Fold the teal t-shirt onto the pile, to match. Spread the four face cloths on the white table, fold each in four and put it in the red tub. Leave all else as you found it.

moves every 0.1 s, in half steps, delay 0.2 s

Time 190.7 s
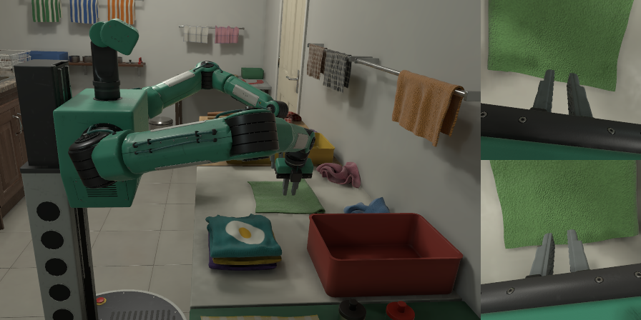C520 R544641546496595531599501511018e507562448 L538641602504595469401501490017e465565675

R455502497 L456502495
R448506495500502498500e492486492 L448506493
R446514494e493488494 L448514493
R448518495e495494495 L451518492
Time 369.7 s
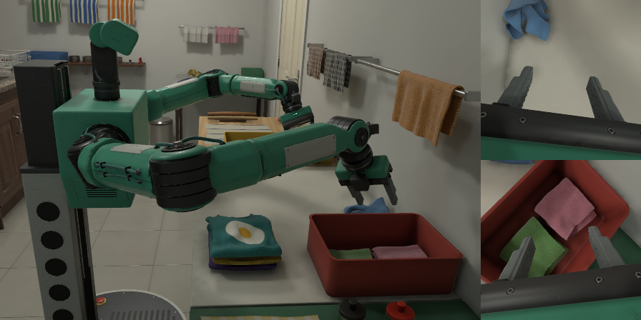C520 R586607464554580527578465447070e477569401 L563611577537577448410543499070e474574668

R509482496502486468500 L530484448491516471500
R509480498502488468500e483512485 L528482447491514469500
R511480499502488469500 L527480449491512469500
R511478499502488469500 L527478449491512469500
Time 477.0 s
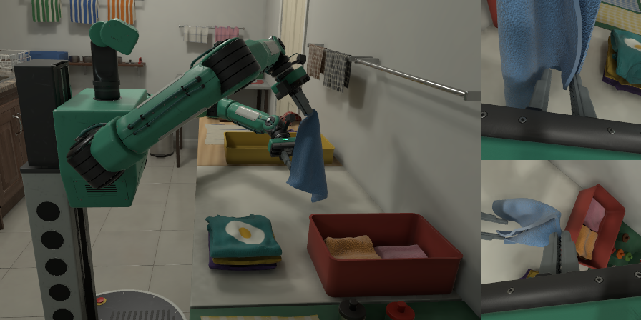C520 R554573543556579475554442439003e495530467 L549621553527537411404500471024e473596672

hold
hold
hold
hold
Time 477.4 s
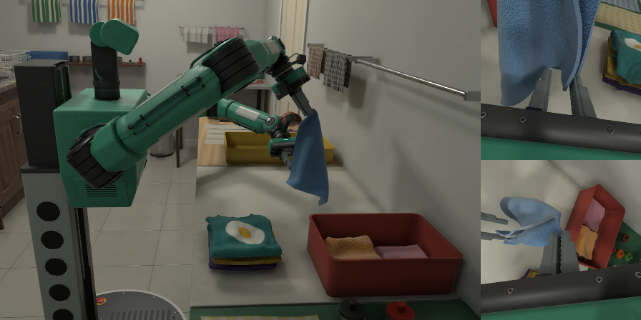C520 R554573543556579475554442439003e495530467 L549621553527537411404500471024e473596672

hold
hold
hold
hold
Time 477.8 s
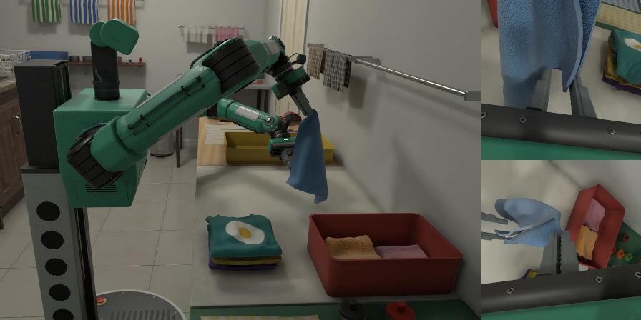C520 R554573543556579475554442439003e495530467 L549621553527537411404500471024e473596672

hold
hold
hold
hold
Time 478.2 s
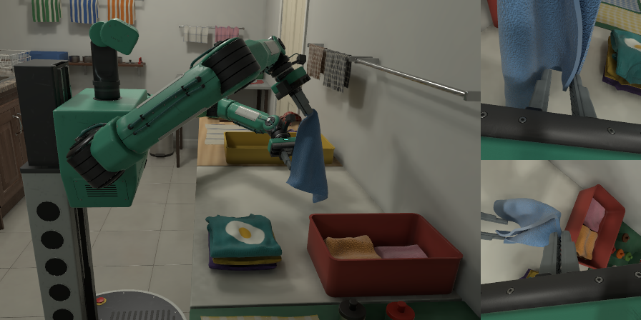C520 R554573543556579475554442439003e495530467 L549621553527537411404500471024e473596672

hold
hold
hold
L498498493502498500493
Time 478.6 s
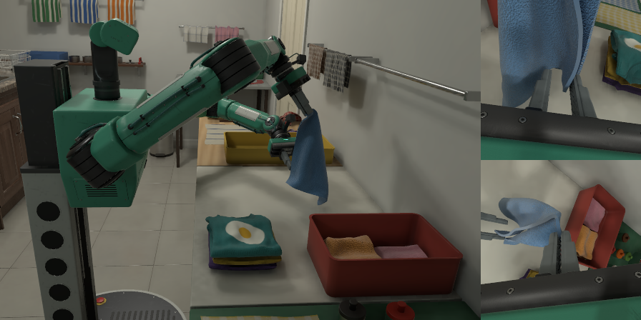C520 R554573543556579475554442439003e495530467 L549621553527537411404500471024e473596672

L497500489
L496498491500500498493
hold
L498498500500500500496
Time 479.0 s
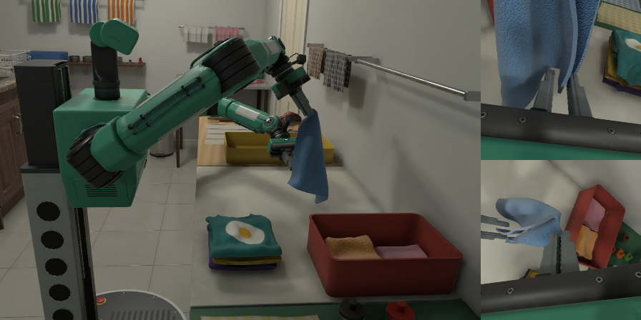C520 R554573542556579475554442439003e495530467 L549621552528537412405500470011e473595671

hold
L498498500500500500497
hold
hold
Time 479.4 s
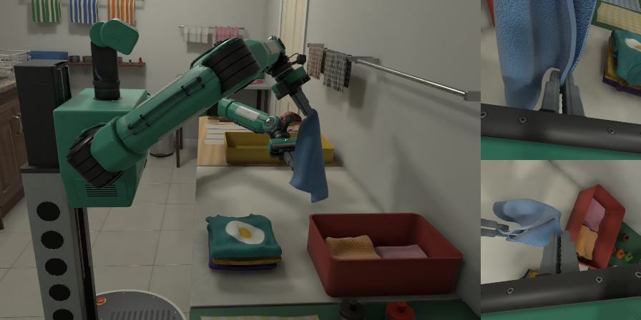C520 R554573543556579475554442439003e495530467 L549621552528537411405500470002e473595671

L499498498
hold
L499498498500500500504
hold
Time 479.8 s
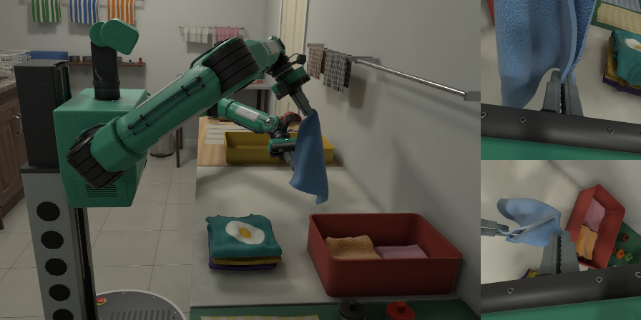C520 R554573543556579475554442439003e495530467 L549621552528537411405500470002e473595671

hold
hold
hold
hold
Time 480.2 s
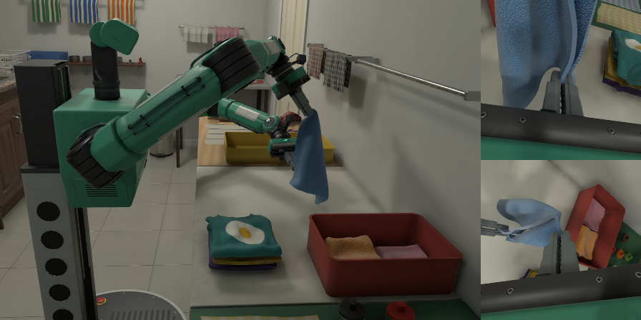C520 R554573543556579475554442439003e495530467 L549621552528537411405500470003e473595671

hold
hold
L498498500502500499500
R500498500502498500500 L499496510505500497500
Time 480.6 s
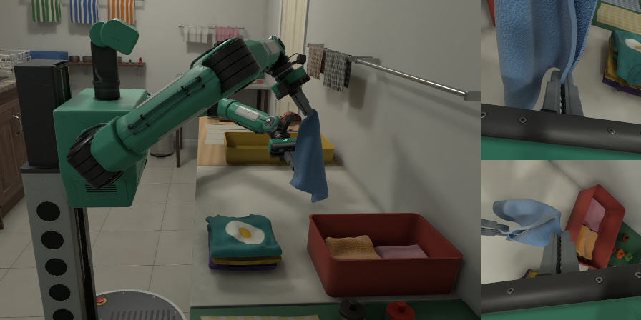C520 R554573543556579475554442439003e495530467 L549621552528537411405500470003e473595671

R504498501502494500500 L500494523509500498500
R508498502502488499500 L505492536513502497500
R510498502502484499500 L510488544516502494500
R512500503502482499500 L510484550518502492500
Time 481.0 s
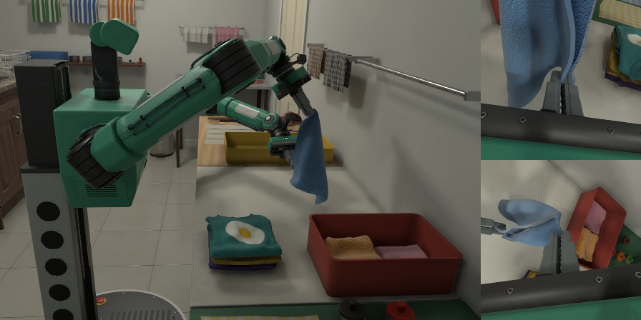C520 R555573543557579479557443441003e496531466 L550621557528542414404503471003e472592673

R511500505502480500500 L509482554520504493500
R511500505502478500500 L510480556522504493500
R513500505502478500500 L511480554522502493500e487464509
R514502503502478499500 L511478552522500493500e490462506
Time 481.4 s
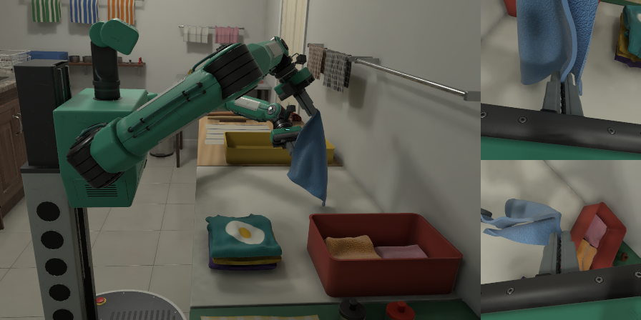C520 R558574545560580488565444449003e497533463 L552617569528552420404512474002e468586676

R513502505502478499500 L513472553522500493500e491462504
R513502505502476500500 L514470551523500491500
R515504506502476500500 L512468551523500491500
R515504506504476501500 L513464547521500491500
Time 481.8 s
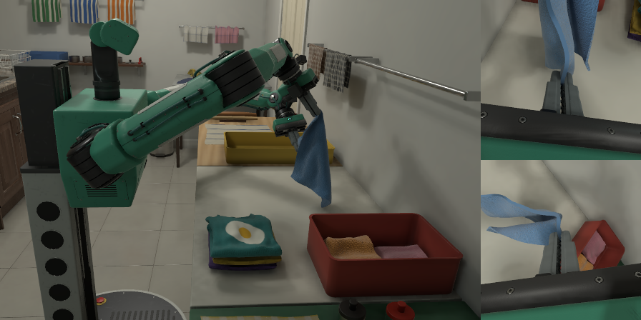C520 R562575546561580499573444460003e498536459 L555612580531563429405521477002e465578677

R514506503502476500500 L515462545521500491500
R516506504502476500500 L514460543523500491500
R515506506502476499500 L514458541523498489500
R515508506502476499500 L515454539523496489500
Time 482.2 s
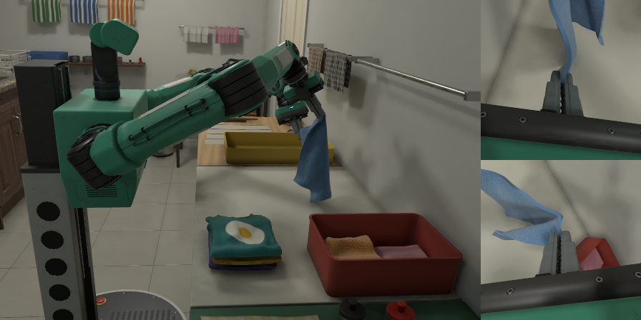C520 R566576548559580511579445473003e500541455 L559605591535572440406530481002e463572678

R515510506502476500500 L515452537521496489500
R515510506502476500500 L517454531521498489500
R515510506502476500500 L516456527521496489500
R516510504502476500500 L517458521521496489500e504462483
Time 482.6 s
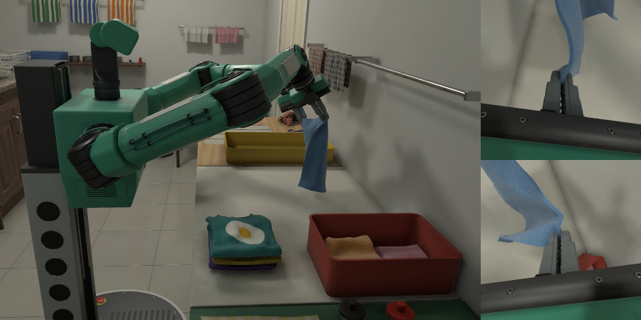C520 R569579549556580522583446486003e502546452 L562595599542577452409540485002e462565677

R516510504502476500500 L518460519521494489500
R513512505502476500500 L517462515519494488500
R513512505502478500500 L514466512517496490500
R511510505502482500500 L510472509515496491500
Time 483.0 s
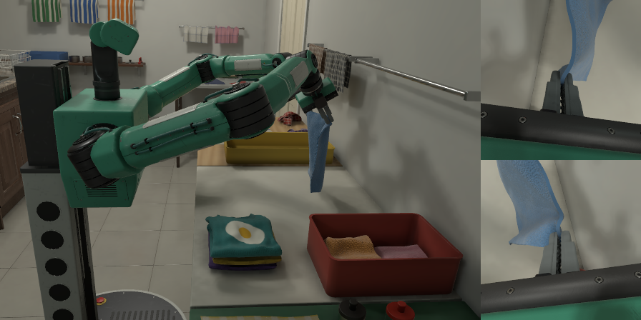C520 R573581551550580533584447501003e504551451 L567587603549580466413548488002e463557674

R505506503500488500500 L507480504510498492500
R500502500500494500500
R498498500 L500494500502500499500
hold
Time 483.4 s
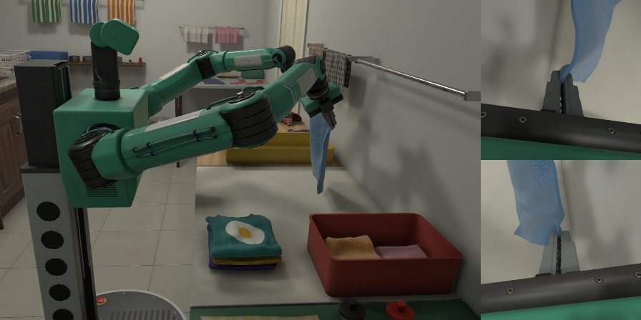C520 R575583552547580538584447509003e505555450 L569583605553580473416553491002e463554672

hold
hold
hold
hold
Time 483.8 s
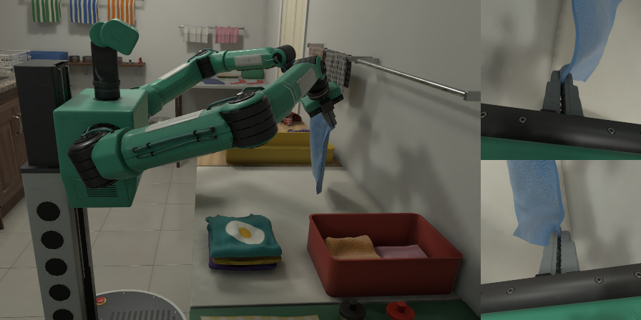C520 R575583552546580538584447508003e505555450 L569583605553580473416553491002e463554672

hold
hold
hold
hold
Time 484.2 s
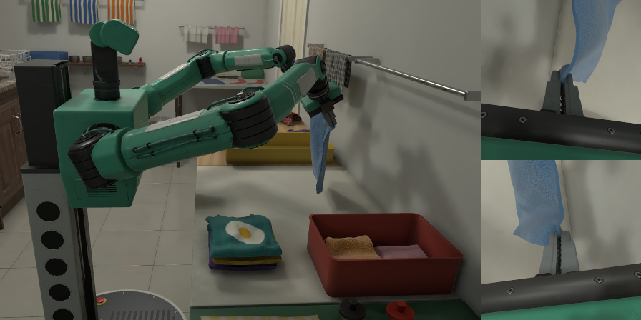C520 R575583552547580538584447508003e505555450 L569583605553580473416553491002e463554672

hold
hold
hold
hold
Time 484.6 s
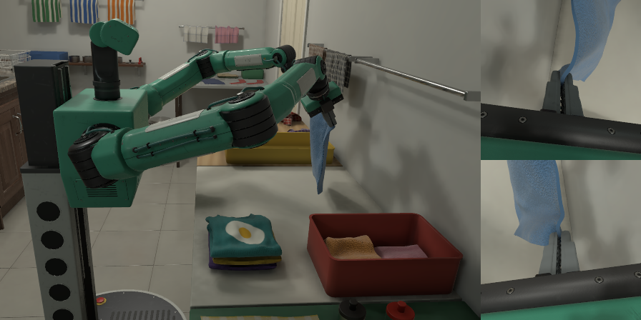C520 R575583552547580538584447508003e505555450 L569583605553580473416553491002e463554672

hold
hold
hold
hold
hold
